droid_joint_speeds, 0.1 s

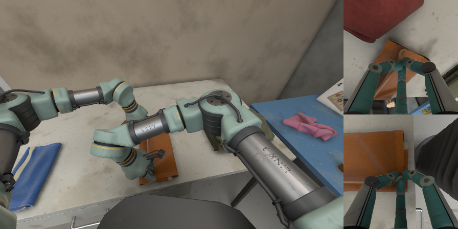R joints 89 -18 -104 93 -133 118 87, 346 115 825, 13 -31 -94, -95 24 -21, 3, tips 0 -14 148, 13 4 148, -1 1 138. L joints 85 41 -96 93 -110 77 19, 553 176 828, 9 -28 -96, 98 -14 14, 2, tips 0 12 148, 2 -3 141, -12 -4 148. Torso joints 304. Base. Head 6 42. Camera 109 12 1345, 74 8 -67, 10 -99 0

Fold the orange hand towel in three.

[0.00, 0.00, 0.00, 0.00, 0.00, 0.00, 0.00, 0.98, 0.000, 0.000, 0.000, 0.000, 0.000, 0.000, 0.000, 0.000, 0.000, 0.00, 0.01, 0.00, 0.00, 0.00, 0.00, -0.01, 0.99, 0.000, 0.000, 0.000, 0.000, 0.000, 0.000, 0.000, 0.000, 0.000, 0.000, 0.000, 0.000, 0.00, 0.00, 0.00]
